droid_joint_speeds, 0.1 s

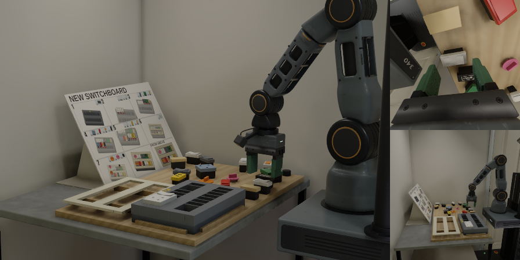R joints 11 0 143 0 37 -95, 323 -49 78, 0 0 -100, 100 -10 0, 63. Torso joints 496. Base. Camera -374 1537 504, 49 -85 -18, -86 -50 1

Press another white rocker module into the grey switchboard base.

[-0.01, 0.16, 0.04, 0.00, -0.20, 0.01, 0.33, 0.000, 0.000, 0.000, 0.00]
